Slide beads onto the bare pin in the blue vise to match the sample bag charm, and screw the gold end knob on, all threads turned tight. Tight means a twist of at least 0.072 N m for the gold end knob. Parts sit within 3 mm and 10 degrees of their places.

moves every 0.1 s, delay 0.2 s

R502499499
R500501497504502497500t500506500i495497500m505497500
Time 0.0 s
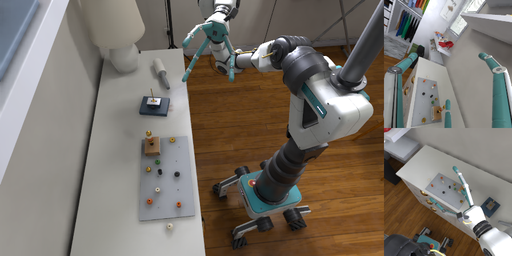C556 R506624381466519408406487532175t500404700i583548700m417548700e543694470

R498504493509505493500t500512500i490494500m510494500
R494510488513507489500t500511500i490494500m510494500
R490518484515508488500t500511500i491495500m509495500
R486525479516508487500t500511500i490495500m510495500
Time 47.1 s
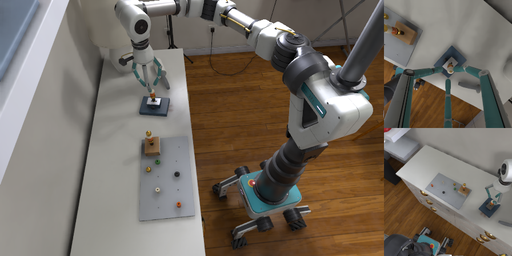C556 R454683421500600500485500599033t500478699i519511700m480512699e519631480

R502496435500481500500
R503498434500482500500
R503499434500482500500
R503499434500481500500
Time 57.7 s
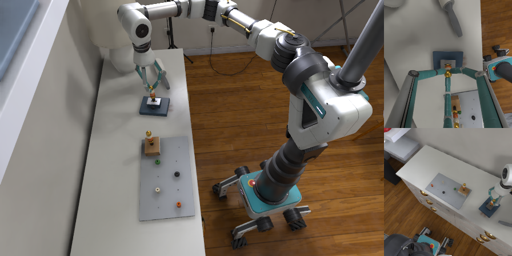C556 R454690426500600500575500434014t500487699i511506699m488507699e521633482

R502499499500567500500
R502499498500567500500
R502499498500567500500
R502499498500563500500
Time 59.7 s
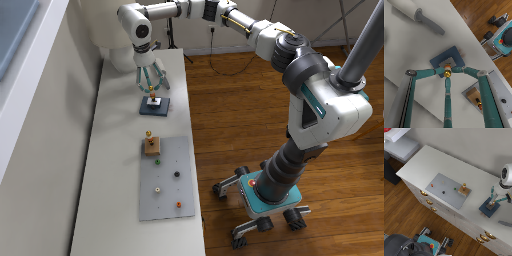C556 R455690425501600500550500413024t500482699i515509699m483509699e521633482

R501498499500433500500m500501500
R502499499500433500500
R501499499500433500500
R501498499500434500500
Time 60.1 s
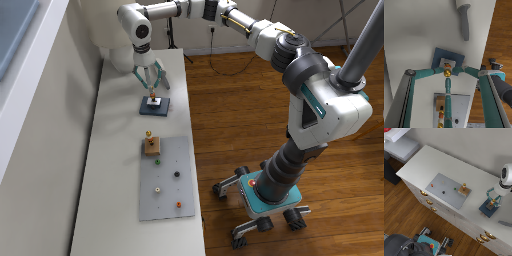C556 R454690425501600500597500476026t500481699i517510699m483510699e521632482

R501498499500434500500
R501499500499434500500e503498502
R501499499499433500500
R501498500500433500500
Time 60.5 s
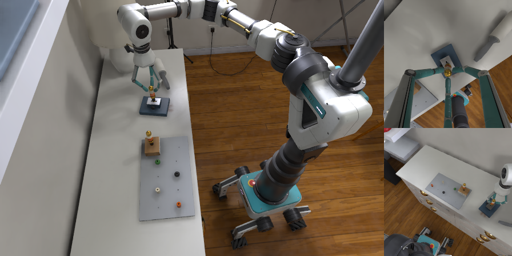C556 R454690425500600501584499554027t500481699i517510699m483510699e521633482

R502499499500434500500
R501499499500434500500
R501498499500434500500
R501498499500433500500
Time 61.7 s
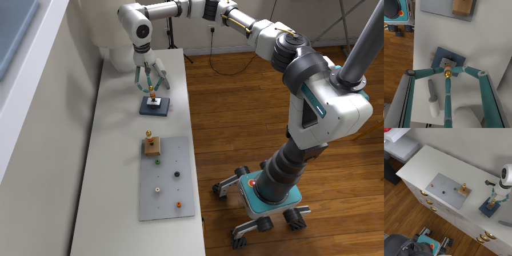C556 R454690425500600500401500514027t500481699i517510699m483510699e521632482

R501498499
R501498499500493500500
hold
hold
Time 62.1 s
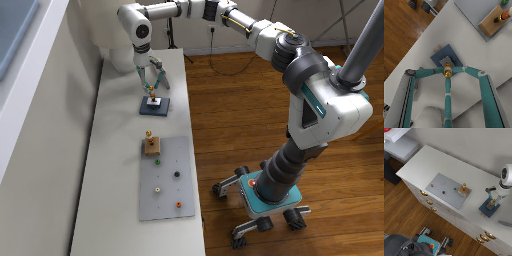C556 R454690425500600500406500466027t500481699i517510699m483510699e521633482

R502499500500502500500t500502500i498499500m502499500
R502498500500505500500t500504500i497498500m504498500
R501498500500508500500i497498500m504498500
R501498499500511500500t500504500i497498500m504498500
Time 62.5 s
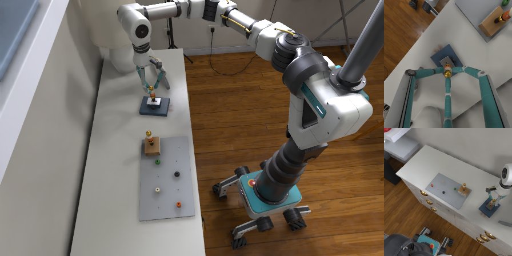C556 R454690425500600500406500467024t500482699i516510699m484509699e521633482

R501499499500516500500t500504500i497498500m504497500
R502499499500524501500t500504500i496498500m500499500
R501499499500538501500t500502499i497498499m504497498e501498501
R501499499500552500500t500506497i491495496m510494496
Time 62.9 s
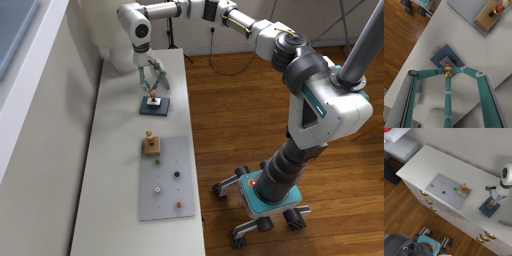C556 R454690425501600500402500482017t500486699i513508700m487508700e521633482

R501499500500560500500t500509496i487493494m514491494
R502499499500563500500t500510497i487494495
R502498499500564500500t500511496i486493494m514491494
R502498499500564500500
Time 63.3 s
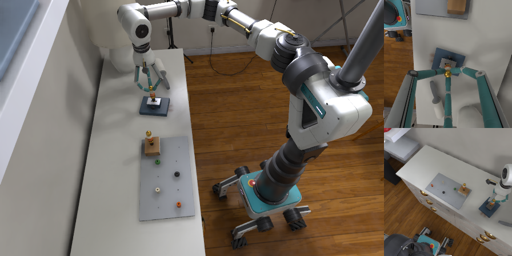C556 R454690425500600500409500542014t500487698i512506699m489507699e521632482

R502498499500564500500i485493495e500498500
R502498499501564500500t500510497m514490494
R502498500501564500500
R501498500500564500500
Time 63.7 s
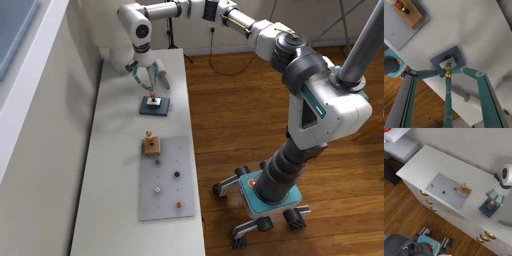C556 R454690425500600500465500594014t500487698i512507699m489508699e521633482

R501498499500564501500
R502498499500564501500
R502498499500563500500
R502498499500563500500e499498499
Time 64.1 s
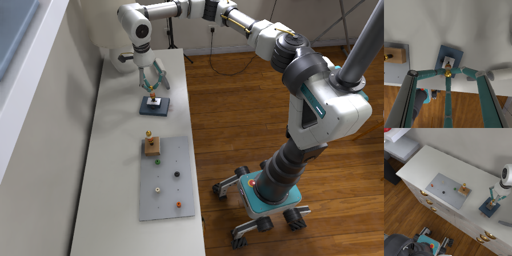C556 R454690425500600500541500591014t500487698i512507699m489507699e521633482

R501498499500564500500i485493494m513490494
R501498499501564500500
R502498499500564500500
R501498499500564500500
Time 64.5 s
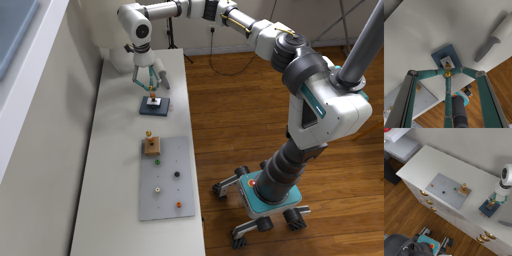C556 R454690425500600500593500536014t500487699i512507699m489507699e521632482

R502498499500564500500
R501498499501564500500e500499500
R501498499501564500500
R501498499500564500500
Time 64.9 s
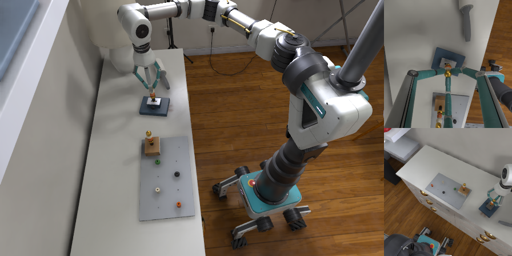C556 R454690425500600500592500460014t500487699i512507699m489507699e521633482

R502498499500564500500
R501498499500564500500
R501498499500564500500
R501498499500564500500e500498500
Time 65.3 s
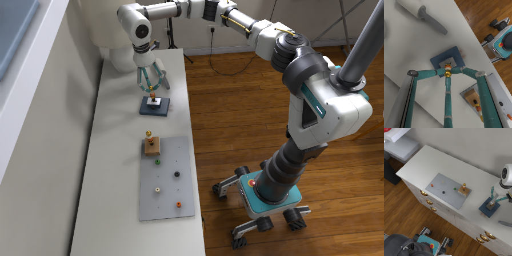C556 R454690425500600500538500407014t500487699i512507699m489507699e521633482

R502498500500564501500
R502498499501560500500
R502498499500542500500i486492494m513489494
R501498499500521500500
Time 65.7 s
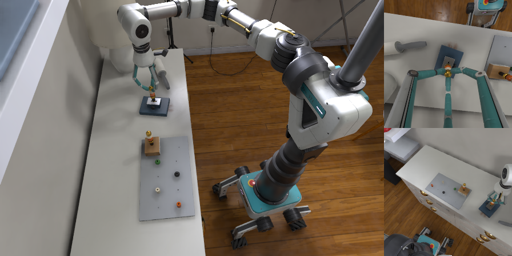C556 R454690425500600500462500408014t500487699i512507699m489507699e521632482

hold
hold
hold
R501498500500500500500
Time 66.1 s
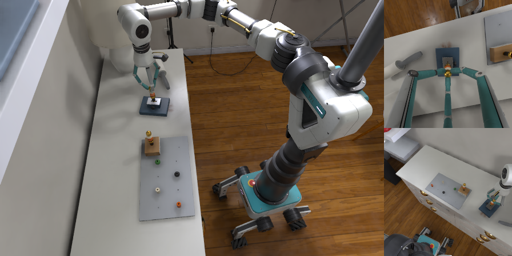C556 R454690425500600500438500421014t500487699i512507699m488507699e521633482

hold
R502498500500499500500t500505498i493496497m507495497
R502498500500496500500t500499500i499500500m500500501
R502498499500483500500i501500500m499500500
R501498499500463500500t500498500i501501500m499500500
R501498499500445500500t500498500i502501500m499501499
R501499499500437500500t500497500i502501500m498502500
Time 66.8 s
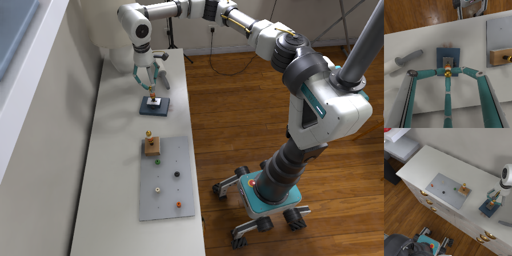C556 R454690425500600500448500415018t500485699i513508699m486507700e521633482

R501499499500434500500m498501500e500499500
R501498499500434501500t500499500i501501500m498501500
R501498499500433501500t500499500i502501500
R502499499500433500500m499501500
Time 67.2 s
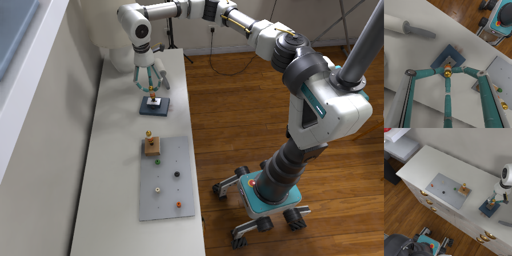C556 R454690425501600500520500402023t500482699i515509699m484509699e521633482

R502499500500433500500
R501498499500434500500t500499500
R501498499500434500500e501498501
R501498499500434500500
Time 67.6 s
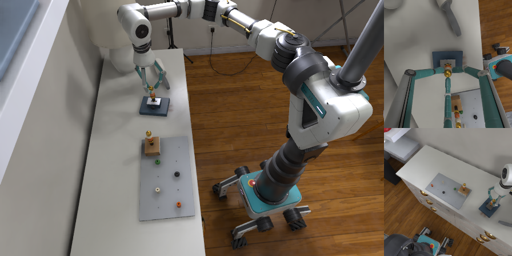C556 R454690425500600500585500448026t500481699i517510699m483510699e521633482

R501498499500434500500
R502499499500433500500
R502499499500433500500
R502499499500433500500
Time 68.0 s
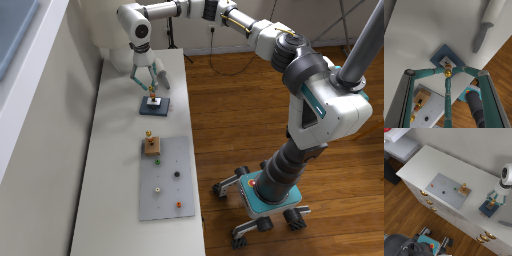C556 R454690425501600500597500525026t500480699i517510699m483510699e521632482

R501498500500434500500
R501498500500434500500e501498501
R501498499499434500500
R501498499499434500500
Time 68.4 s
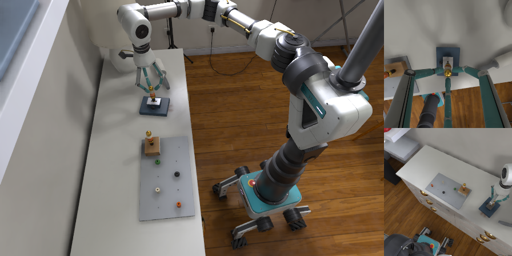C556 R454690425500600500548499588026t500480699i517510699m483510699e521633482

R502499499500433500500
R502499500500433500500
R502499499500433500500
R501498499500434500500
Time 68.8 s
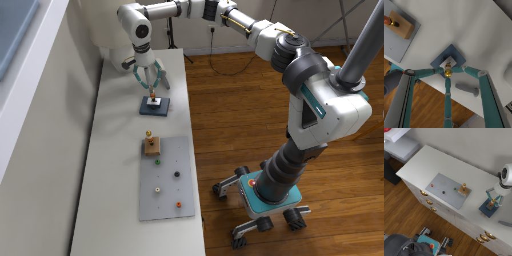C556 R454690425500600500470500595026t500480699i517510699m483510699e521632482

R501499499500434500500e500498500
R501499499500434500500
R501498499500434500500
R501498500500433500500
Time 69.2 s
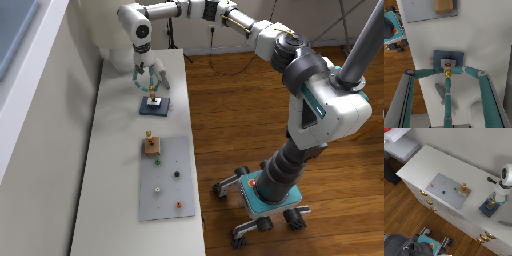C556 R454690425500600500410500544026t500480699i517510699m483510699e521633482

R501498500500445500500
R501499499500467500500
hold
R502499499
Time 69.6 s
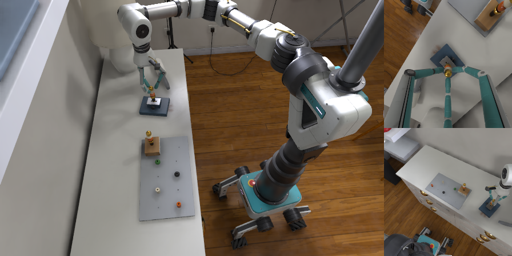C556 R454690425500600500404500472026t500480699i517510699m483510699e521633482

hold
hold
hold
R501498499500502500500t500501500i499499500m502499500
R501498499500504500500t500503500i497498500m504498500
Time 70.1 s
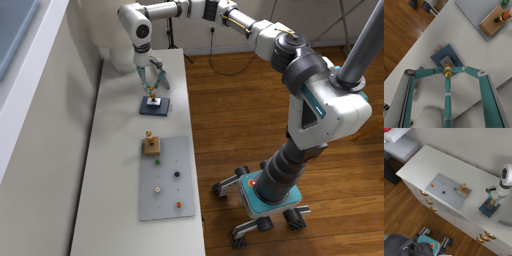C556 R454690425500600500406500466026t500480699i517510699m483510699e521633482

R501498499500507500500
R502499499500510500500t500503500i497498500m504498500
R502499499500517500500t500503500i497498500m504498500
R502499499500525500500t500503500i496498500m499500500
